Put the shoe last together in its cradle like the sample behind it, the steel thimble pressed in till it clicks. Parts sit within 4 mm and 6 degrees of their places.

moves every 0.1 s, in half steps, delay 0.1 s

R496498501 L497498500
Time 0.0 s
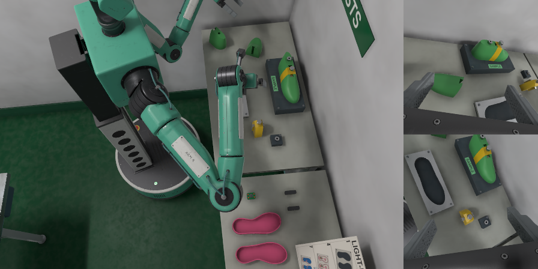C567 R533761408538585537592466483110e506750302 L529792533574553457471468410110e443819498

B498497497
B493488491
R497498497 B486476482
B480465474
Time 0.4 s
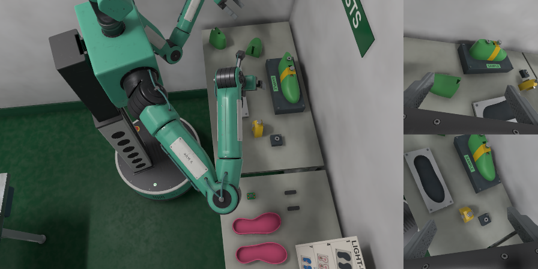C567 R532761404539585536592466481110e504750299 L531793529573553456469467411110e444819495

B474456466
L499496493 B470450461
B467447458
B466445457
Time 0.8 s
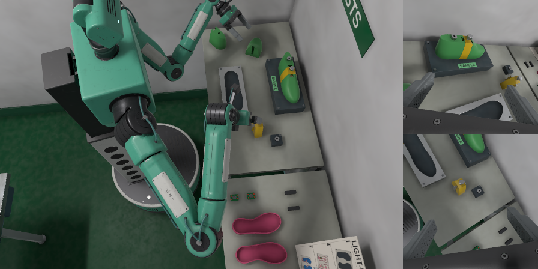C567 R525761367542585532590466472110e488749270 L537792492568553449460468414110e446819471

B467447459
B471452462
B475458467
B481467474
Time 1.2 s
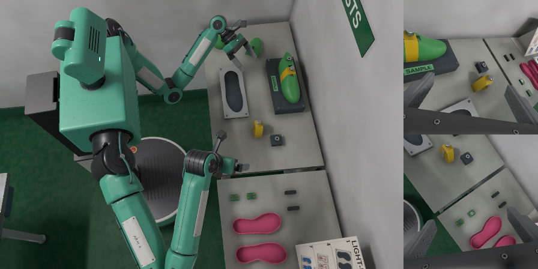C567 R512761328546585527586466461110e464750235 L538792451561553441451468419110e446819440

B488479484
B495491492
hold
hold
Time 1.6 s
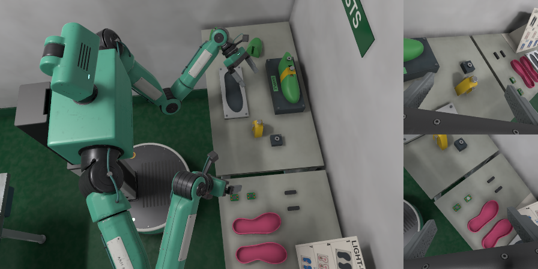C567 R506761315547585525584466458110e453750222 L538792436559553439447468421110e445819427

hold
hold
hold
hold
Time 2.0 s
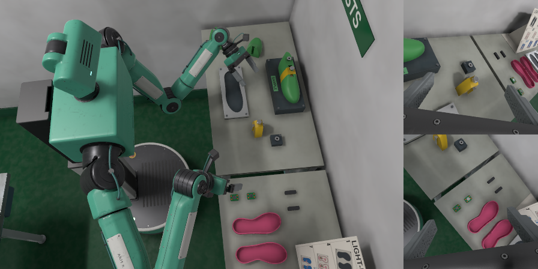C567 R507761315547585525584466458110e451750221 L538792437559553439447468421110e445819427

hold
hold
L497498503
hold
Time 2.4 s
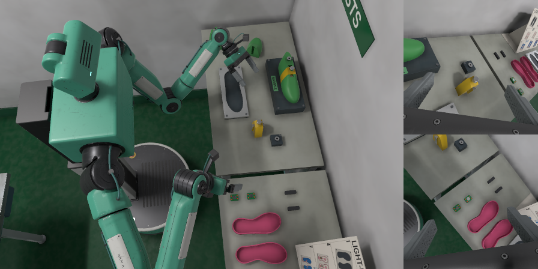C567 R507761316547585525584466458110e452750221 L538792437559553439447468421110e445819426

R496502501 L497502500
R497512503e503518503 L499514501e501514501
R497528503e504534501 L499530501e503530500
R499542501e501546501 L497544503e500542500
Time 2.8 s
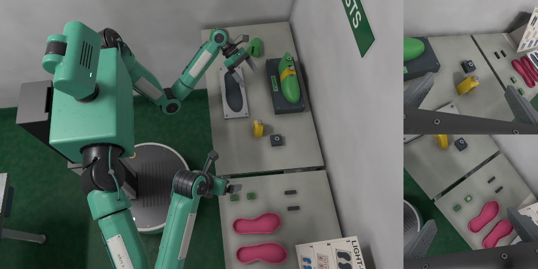C567 R506764316547585525584466458110e451751221 L538794437559553439447468421110e445820426

R499552501e496546499 L499552501e496544499
R499546501e497544500 L499546501e497542500
R496540501e501542501 L497540503e501540501
R497536503e504542501 L497536503e503540503
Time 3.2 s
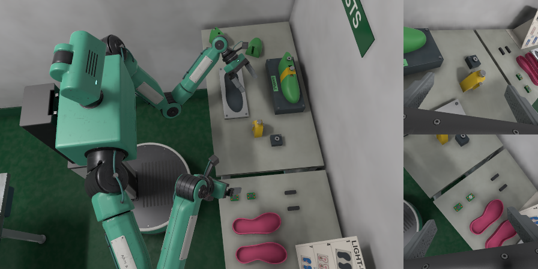C567 R507774315547585525584466458110e451760221 L538805437559553439447468421110e444829426

R497538503e504542501 L497538503e501542501
R499534501e504544501 L499534501e504540501
R499524501e508540503 L499524501e510534502
Re508522503
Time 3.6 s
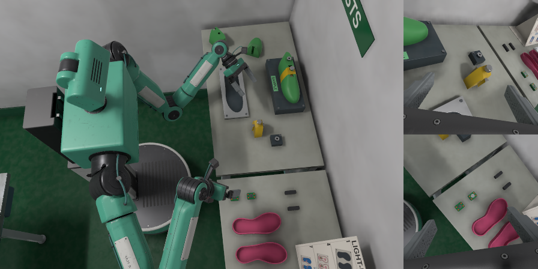C567 R507782315547585525584466458110e451768221 L538813437559553439447468421110e445838426

hold
hold
hold
R496500501
